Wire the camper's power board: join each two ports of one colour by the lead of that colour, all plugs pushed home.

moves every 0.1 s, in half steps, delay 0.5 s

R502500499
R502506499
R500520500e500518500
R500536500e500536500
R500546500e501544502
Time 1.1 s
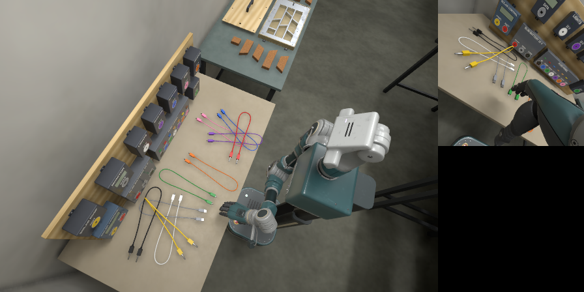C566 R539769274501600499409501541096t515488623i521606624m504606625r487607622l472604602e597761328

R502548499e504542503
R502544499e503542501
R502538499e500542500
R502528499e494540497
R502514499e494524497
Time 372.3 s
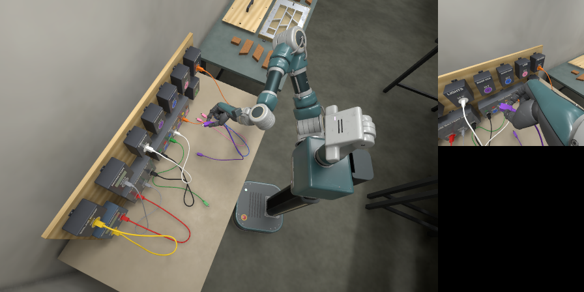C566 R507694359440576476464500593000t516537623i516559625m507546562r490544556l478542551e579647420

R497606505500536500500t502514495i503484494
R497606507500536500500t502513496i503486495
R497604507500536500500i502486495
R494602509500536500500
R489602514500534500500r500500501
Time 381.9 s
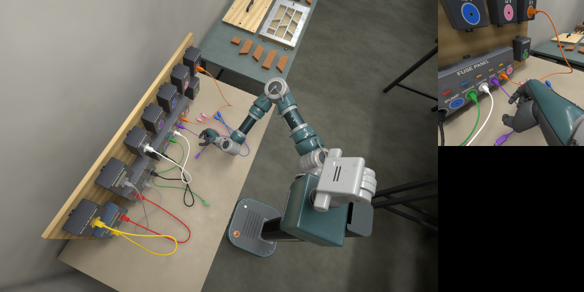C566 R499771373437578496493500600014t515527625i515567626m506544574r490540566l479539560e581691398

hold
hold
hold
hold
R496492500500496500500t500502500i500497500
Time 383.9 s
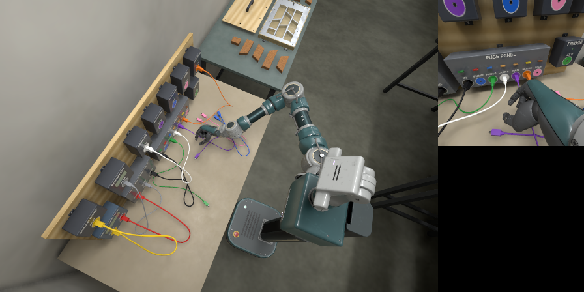C566 R497778374453578459435500576009t515530624i515564625m506544575r490540566l478539560e606707404

hold
hold
R501500497
R496504491
R489510481
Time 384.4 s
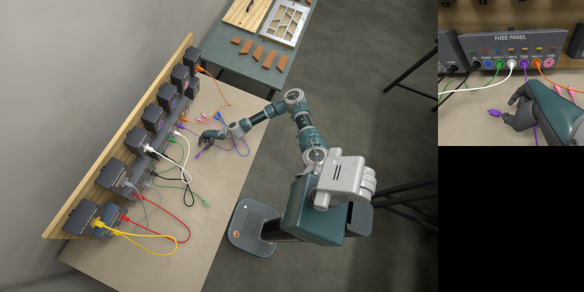C566 R502789372461578451422500562009t515530624i515564625m506544575r490540566l478539560e611715402

R481522469
R476532465500500500500
R480536468
R487532477
R494524487500500500500
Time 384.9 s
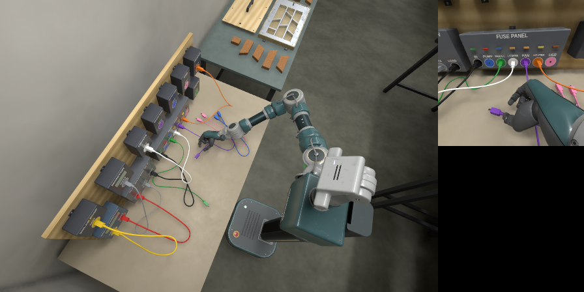C566 R502790371461578451422500562009t515530624i515564625m506544575r490540566l478539560e610715402

R497514493
R498506496
hold
Rt499499500
hold
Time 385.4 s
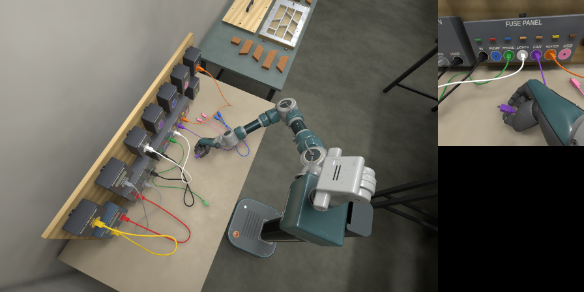C566 R497799363461578450421500562009t515530624i515564625m506544575r490540566l478539560e606728398

Rt499502500i500499500e505508497
R501498497t499504500i500497500
Ri500497500
R501498497t499504500i500496500
Rt499504500i500496500
Ri500496500
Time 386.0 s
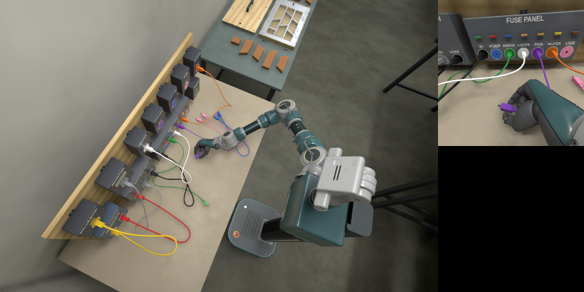C566 R496800363461578450421500562009t516530624i515564625m506544575r490540566l478539560e606730397

Rt500506498i501494498m500500499
Rt502519492i503481492m500500497r500500497l501500498
Rt503529487i505472486
Rt502521492i503481492m500500497r500500497l501500497
Rt501513495i502487495m500500497r500500497
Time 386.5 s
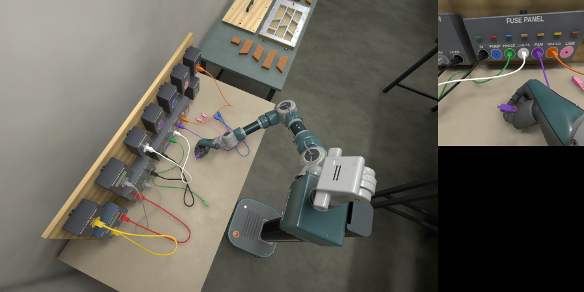C566 R496800363461578450421500562003t515534625i515560626m506544575r490540566l478539560e606731397

Rm500500497l501500498
R501496497t502514495m500500497r500500497l500500498
R501484497m500500497r500500497l500500498e506502499
R501468497e513502500
R500442496500506500500m500500497r500501497l500501498e515492504
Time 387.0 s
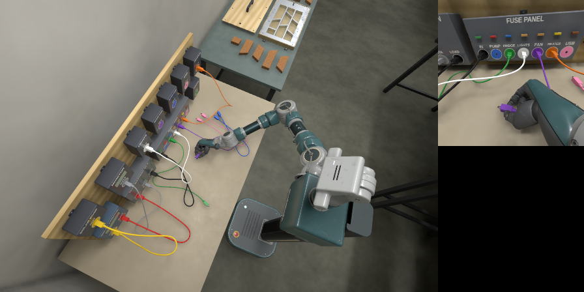C566 R496800363461578450421500562001t515536624i516558625m506544572r490540563l479540557e606731397

R496416495500514500500
R486398494500528500500m500500497l500501498
R474390492500540500500t502516494i503485494m500500497r499501499
R468386489500542500500l500501499
R466384490500542500500t502519493i503482493r499501499l500501499e437488497
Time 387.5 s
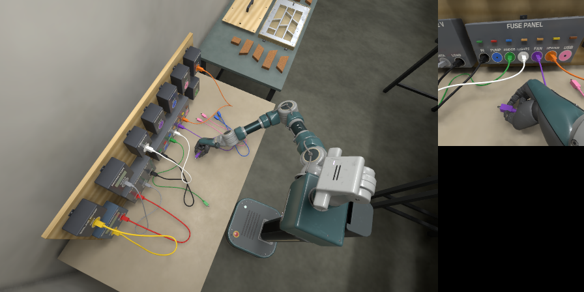C566 R496797363461578450421500562001t515535624i516559625m506544567r491540559l479540554e608731397

R466386490500544500500t503522491i503479490r500502499e421484494
R466390490501548502500t503525489i504476488m500501500e406490481
R468398489500554500500t504528487i504473486e392492470
R471406490500560500500t506531485i501470484e382474463
R472414489500562500500i504471484e381446460
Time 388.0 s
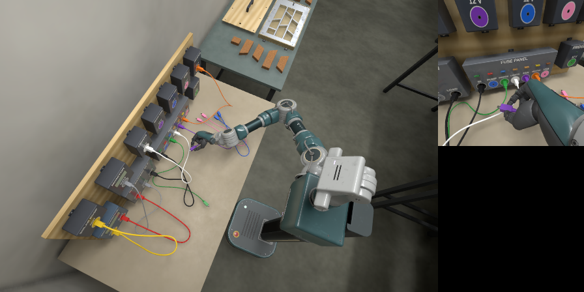C566 R490767362448578464444501583001t515535624i517559625m506545563r490541557l478541552e604729397

R474420488500562500500i506471485e389422458
R471434492500556500500e407416458
R469446495500548500500e424390461
R465458501500540500500t507529486i505473486e441382464
R459470511502532499500t508530486i506472486
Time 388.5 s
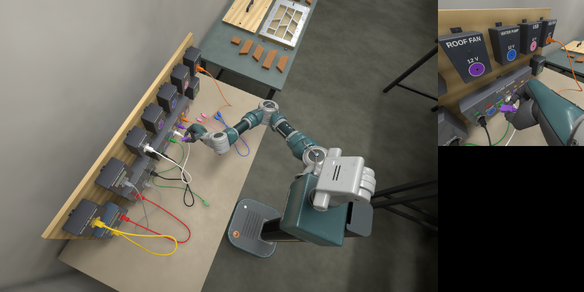C566 R482742362438578490484501599001t513536623i516558624m506545563r490543556l478542551e578724392

R458486514500520500500t507531485i506471485
R467500509t505525489i504476489m500500499
R483502506t503521492i504481492
R496500500t502514496i502488496r500500499l500500499
hold
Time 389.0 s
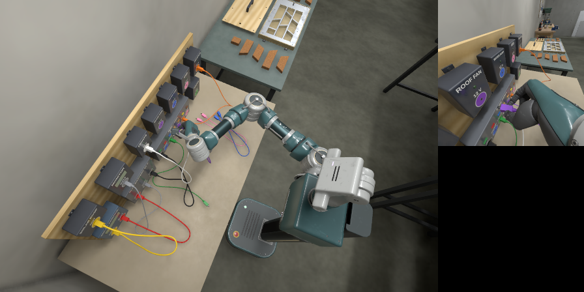C566 R472725363441577522535500594001t515536623i516558625m506545563r490543556l478542551e554699381

Ri499487494
Rt502514495i501486495e499458498
hold
Rt502516494i503485495m500500501r499500501l500500501
Rt501514495
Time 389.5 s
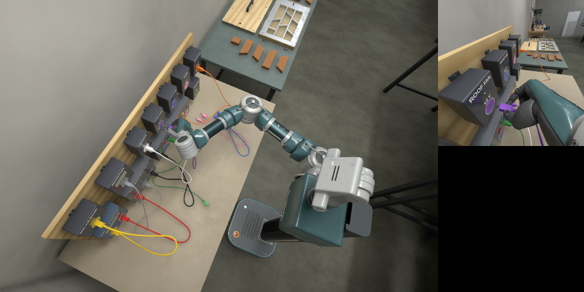C566 R466724365442578525541501591002t517535624i518559625m506545562r490543555l478542551e550696376

Ri502486495
Rt500513495
Rl501500500
hold
hold
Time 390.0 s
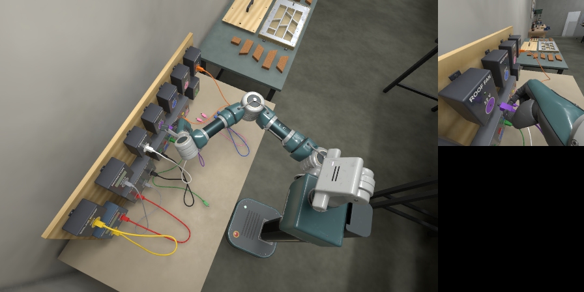C566 R466724365442577526541500591001t518536624i516559625m506545562r490543555l478542550e550690376

hold
hold
hold
hold
hold
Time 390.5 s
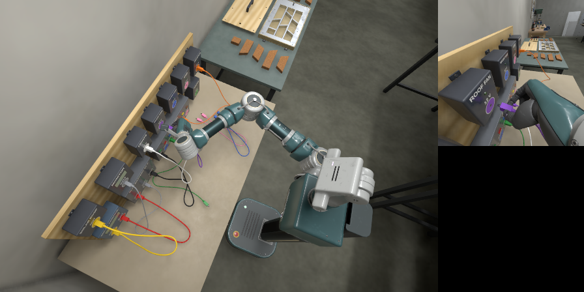C566 R466724365442578526541500591002t517536624i516559625m506545563r489543556l478542551e550690376

hold
hold
R499498498498496496500t500515494i503483493
R496498497498492492500t500517493i503481492e499484498
R496496497497492490500t501519493i504480492
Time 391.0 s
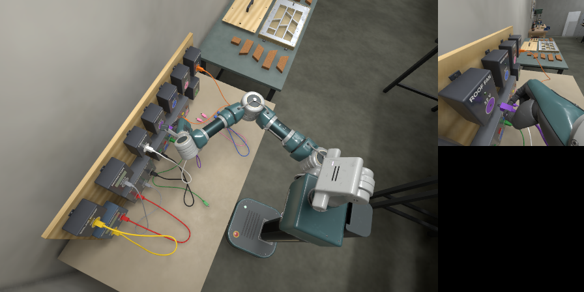C566 R466724365442578526541500591002t517536624i516559625m506545563r489543556l478542551e550690376

R496496495496492491500e502482499
hold
hold
hold
hold
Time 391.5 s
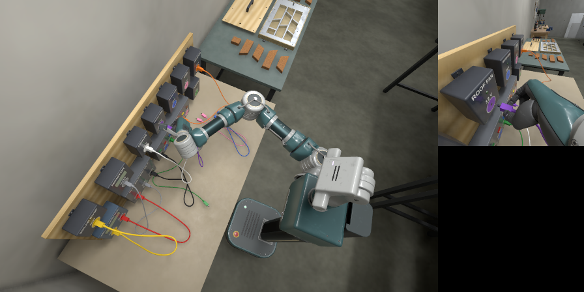C566 R465724365444580523537500593001t516535624i516559625m506545563r489543556l478542551e550689376

Rt505519493
hold
R501498497500504500500
R502500495501512502500e489490486
R501502493503520505500e484476477
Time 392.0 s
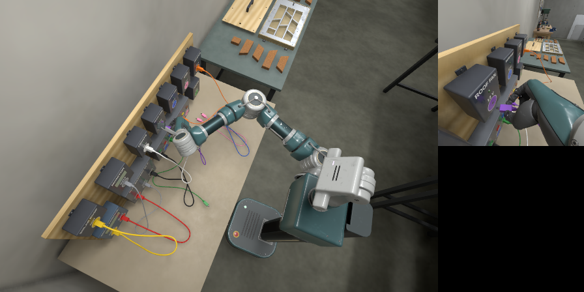C566 R464724365446582520535501594001t514536623i520558625m506545563r489543556l478542551e550686376

R501502493501522506500e483476475
R501502493501522506500t506519493e483484475
R503502496501524506500e482484473
R502500495501520506500
R502498495501510502500e490492485
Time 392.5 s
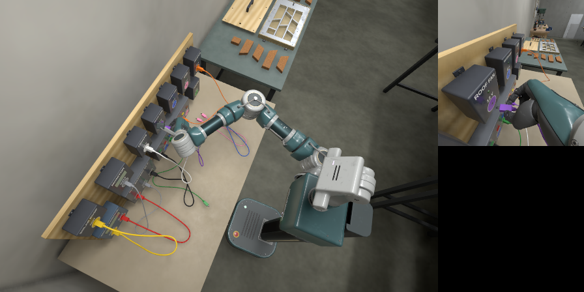C566 R464724365447582522539501592001t515536624i520558625m506545563r489543556l478542551e549686375

hold
hold
hold
R496498502498494496500
R491498504497488495500e505488502
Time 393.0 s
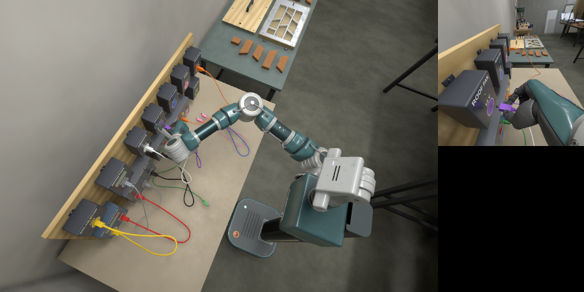C566 R464725365447578534557503582001t517535624i520558625m506545563r489543556l478542551e545681369

R493496503497490495500e504482498
R496496502500494496500e499486494
R496498500
R494500501
R494498501
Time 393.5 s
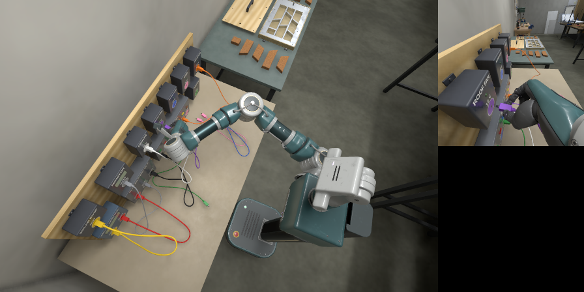C566 R464725365448579532555502583001t518535624i520558625m506545563r489543556l478542551e545679368

R494498501
R495496498t505519493
R496494497
R498494496t506524490i501476489
Rt506528488i502472486
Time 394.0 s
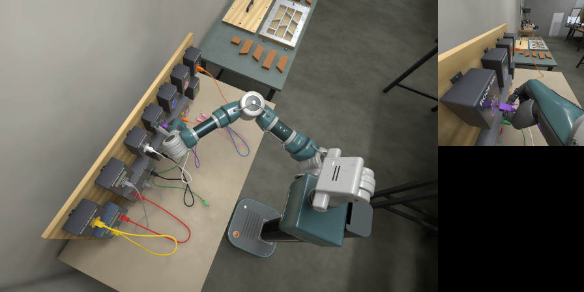C566 R462725366449581530552501585001t518535624i520558625m506545563r489543556l478542551e545676367

Rt506532484i504469483
Rt507536481i507468482
Rt507540477i509464478
Rt507541476i509463476
R503498501501498502500t506540476
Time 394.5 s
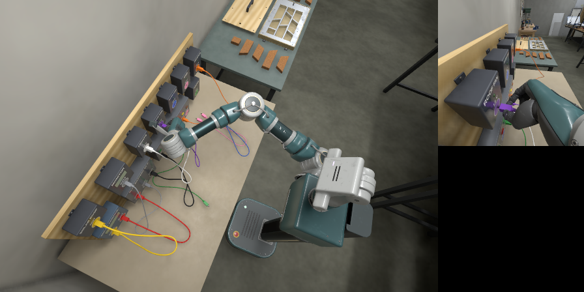C566 R461724366449581530552501586001t518535624i516558625m506545563r489543556l478542551e545676366

R504498503501494502500
R504500503502492504500
R497500504502494504500
R492500502501496502500
R487502502
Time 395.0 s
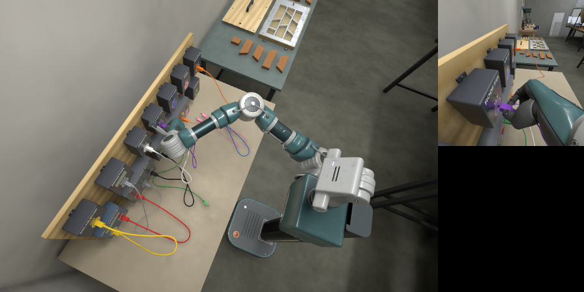C566 R460724366449581529551501586000t519536624i516558625m506545563r489543556l478542551e545676366

R487502502t505539478i509461476
hold
hold
Rt507537479i510460475
hold
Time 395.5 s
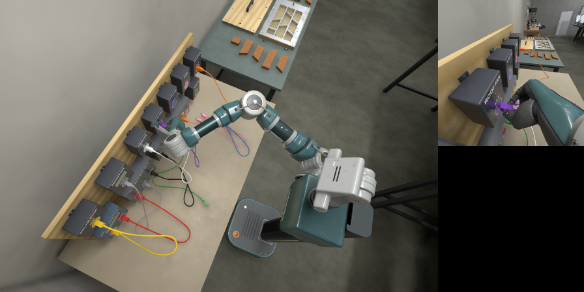C566 R460724366446580527546502589000t518537623i516559625m506545563r489543556l478542551e546676368

hold
hold
R486502498
R480502496
R478504495
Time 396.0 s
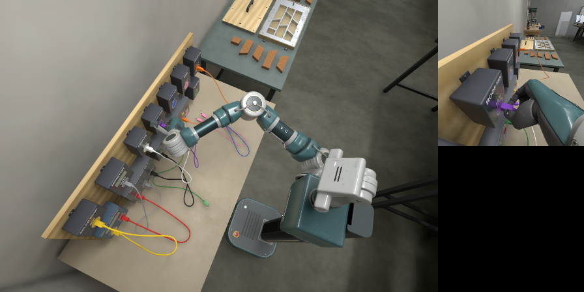C566 R459724367446580527547502588000t517538623i516560625m506545563r489543556l478542551e545677368

R477504493t506535480i510457473
R478504495t505535478i510457474
R480504496
Rt506532480
Rt506529482i510452473
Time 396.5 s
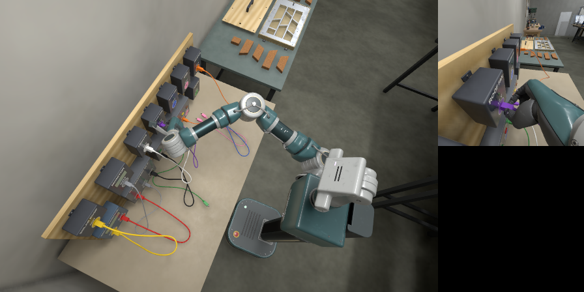C566 R458725367446580527547501588000t517540622i515562625m506545563r489543556l478542551e545677366

hold
hold
R499502498t504518491i506467487
R508500498t501503499i501494499
R508500498t499500500i500501500
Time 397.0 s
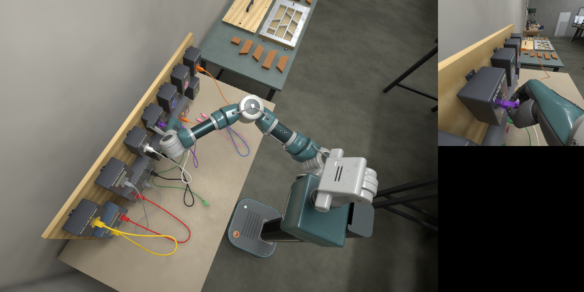C566 R457725366447580528547501588000t513546620i515567626m506545563r489543556l478542551e543678365

R507498497t500500499i500502500
R511488495t500499499i500502500
R517476494t499498500i500502500
R539464499501504502500t499497500i500504500
R561462506501508502500t500495501i500502500m500500501r500500501l500500501e533464526
R582480523501512502500t501490502i500498499m500499505r501498503l501498503e546448531
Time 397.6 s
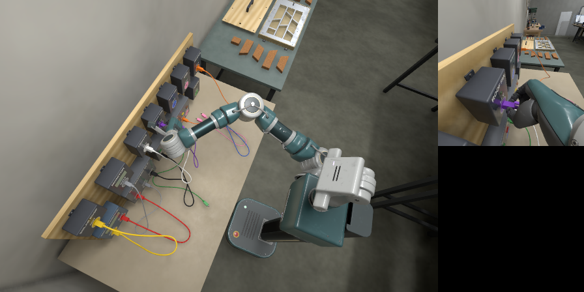C566 R457725366446580527547501588000t514544621i515567626m506545563r489543556l478542551e544677366

R593504537501518502500t501489503i500495499m500498507r500498506l501497504e551458537
R593526546503520501500t501491503m500498508r500499504l500499504e549484541
R585540548502520499500t501494502m500499504l500499503e544490536
R579554548500522500500m500500503r500500502e539502535
R574560548500522500500i500498500m500500502l501500502e533518535
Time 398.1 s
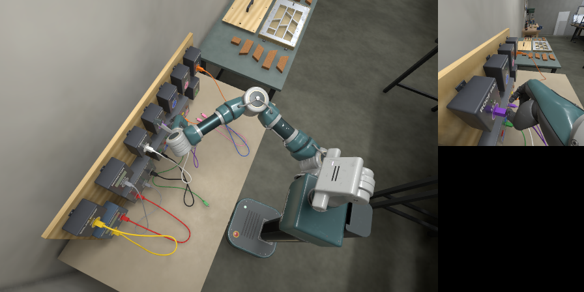C566 R465718367446579529549502587004t513540621i515573626m506545563r489543556l478542551e550672371

R570570548501520497500t500499500m500500502r500500502l501500502
R563574547502518499500m500501502r500500502
R560576546500518500500r500500502l500500502
R560576546500518500500r500500502
R560578546500518500500
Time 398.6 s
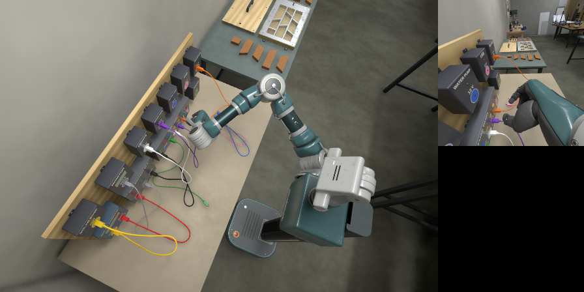C566 R489726380450578539563501577013t515528624i515569625m506543571r490541562l478539557e563665381

R558578547500518500500r500499501e526552527
R557578548499520498500
R555578549499520498500
R550580549502518499500
R547580551502518499500
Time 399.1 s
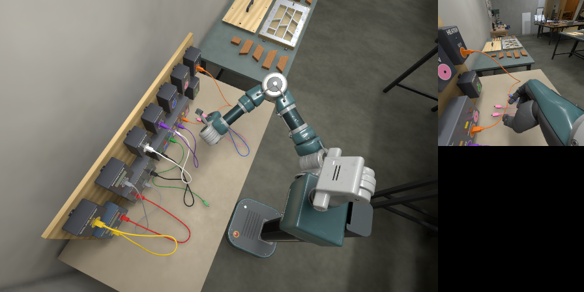C566 R507746394458578548576501565013t515527624i515567625m507543574r490541565l478539559e571675390

R538580551500518500500
R531574550500516500500
R524562541500514500500
R517548532500512500500e505546502
R510532520
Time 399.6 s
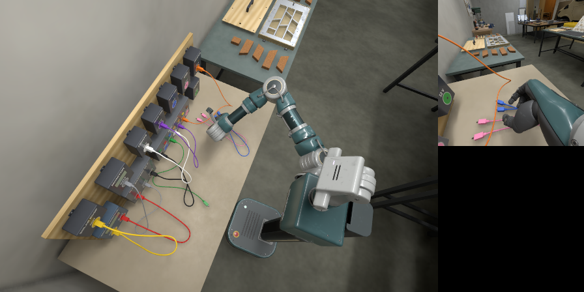C566 R521766407467578553586501552013t515527624i515567625m507544574r490540566l478539560e577688396

R505518511500504500500
R501504502
R501500497
hold
hold
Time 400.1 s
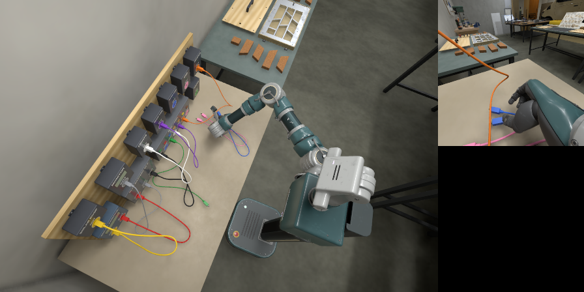C566 R530787421476578558593500537013t515527624i515567625m507544574r490540566l478539560e578700397

R498504505
R493510517e502518499
R490520529e504532498
R489530537
R490534529
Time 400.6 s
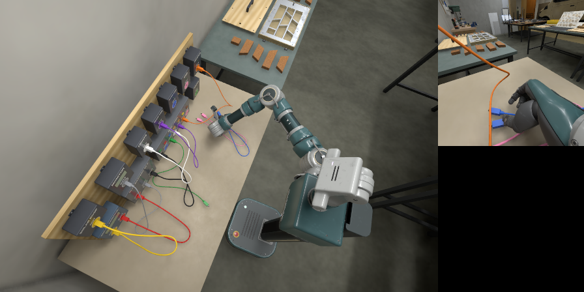C566 R531790423478578559593500536013t515527624i515567625m507544574r490540566l478539560e578702397

R492530520
R498522510
R499514503
hold
R501500497t499498500
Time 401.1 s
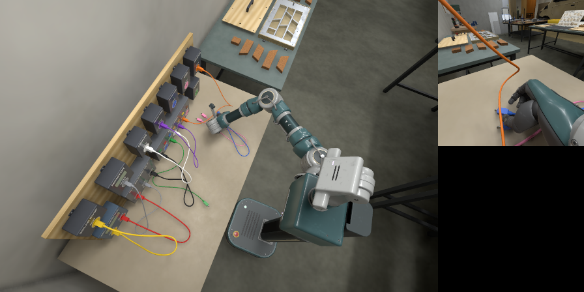C566 R528795430478578558593500536013t515527624i515567625m507544574r490540566l478539560e578707396

hold
Rt500499500
hold
hold
hold
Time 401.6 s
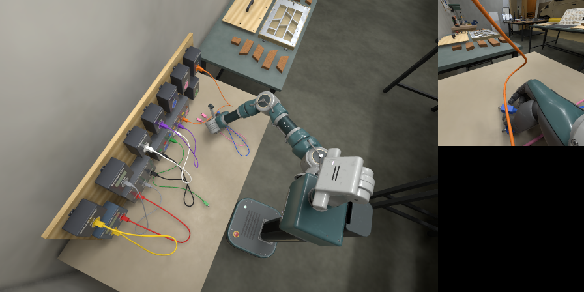C566 R527800433478578559593500536013t515527624i515567625m507544574r490540566l478539560e576711395

R501496497
hold
hold
R502498499
hold
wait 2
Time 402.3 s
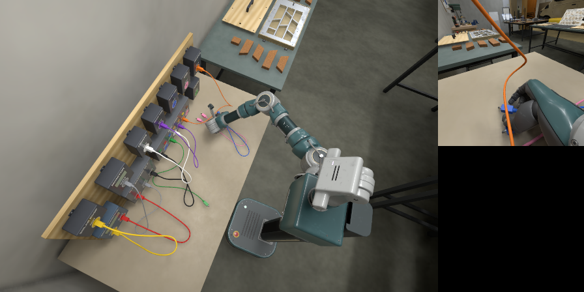C566 R527800433477578558593500536014t515526624i515567625m507544574r490540566l478539560e576711395

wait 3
R501496497t500504500i501495500
hold
Rt500504500i501495500
Rt500504500i500495500
Ri500495500
Rt500503500i500495500
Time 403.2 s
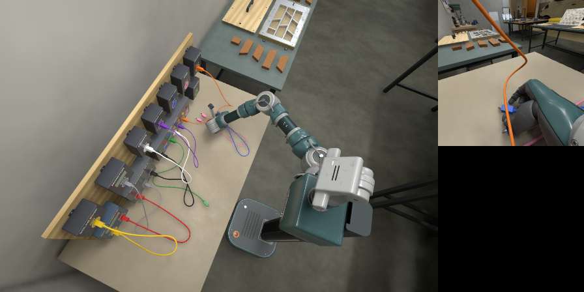C566 R527800433477578558593500536014t515526624i515567625m507544574r490540566l478539560e576711395

Rt500499500i500498500
Rt501511497i502488496m500500499r500500499l501500499
Rt502524491i504477489m500500497r500500497l501500497
Rt504534484i507469482
Rm500500497r500500497l501500497
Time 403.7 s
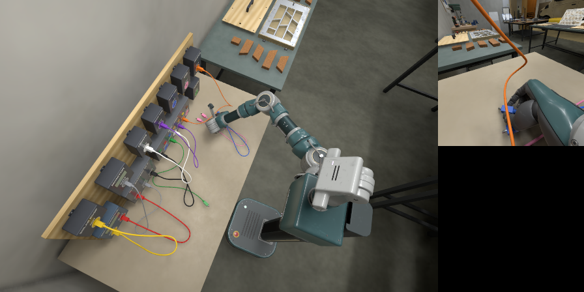C566 R527799433477578559593500536004t515532624i516559626m507544574r490540566l478539560e576711395

Ri504469483m500500497r500500497l501501498
Rm500500497l501501498
Rm500500497r500500497l500500498
hold
Rt505533485i507467482m500500497r500501497l500500498
hold
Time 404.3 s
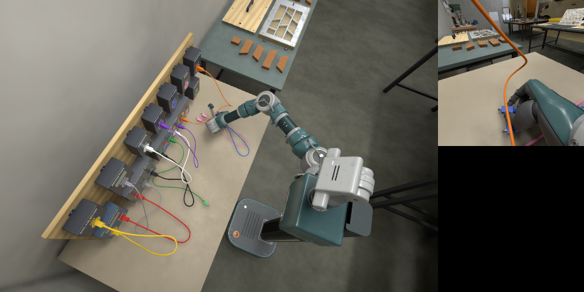C566 R527799433477578559593500536001t514534624i517556625m507544571r490540563l479539557e576711395

Rm500500497r500501498l500501498
hold
hold
Rm500501498r500501499l500501499
hold
R506494490
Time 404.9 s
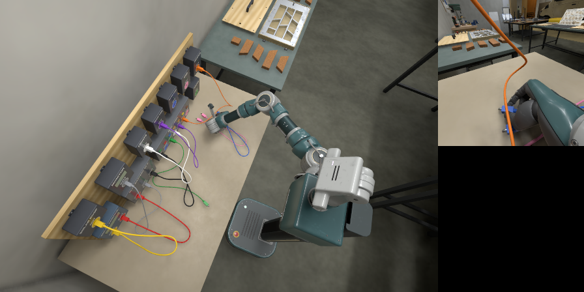C566 R527799433477578559593500536001t514534624i516557625m507544566r490541558l479540553e576711395

R514486473r499501499
R519484462
R521488456
R518486463
R509478478
R501466484500496500500
R500448471500490500500
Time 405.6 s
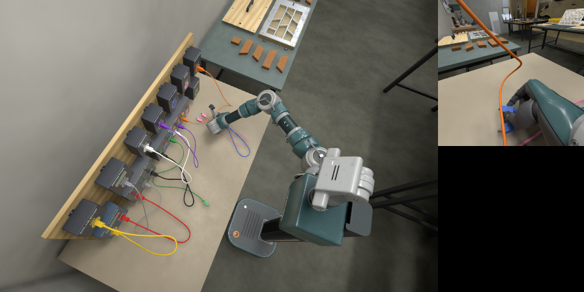C566 R529798430477578558593500536001t514534624i516557625m507545563r490542556l478542551e577709396

R497432453502486499500
R495428434502480499500
R494428423500476500500e507462505
R493432417500474500500
R492434415500474500500
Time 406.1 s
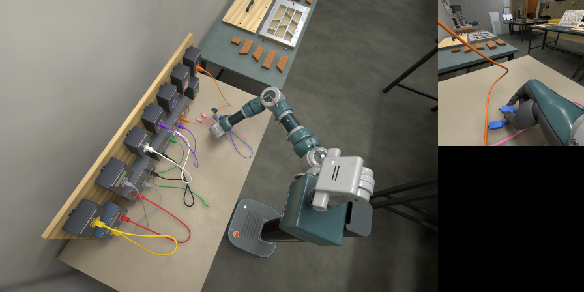C566 R531791422476578558593500538001t514534624i516557625m507545563r490542556l478542551e580706398

R490438414500474500500
R485442414500472500500
R479446410500472500500
R474452408502472499500e460476482
R469458408502470499500e449472472
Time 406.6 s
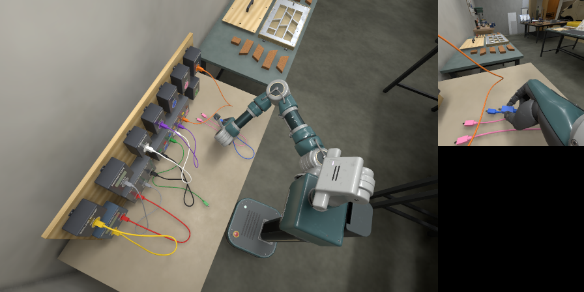C566 R530774405466578553584500554001t514534624i516557625m507545563r490542556l478542551e584696399

R464464406500470500500e442456463
R462468407498470501500e441454455
R456474408500470500500e435450445
R448480412500472500500e436462442
R438488417500474500500e443480447
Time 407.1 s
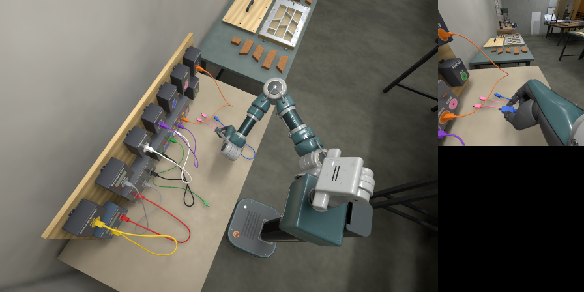C566 R524759382453578542567500574001t514534624i516557625m507545563r490542556l478542551e577689396

R429498426500476500500e450496451
R419510442500480500500
R412524460500484500500
R413540484
R421558511
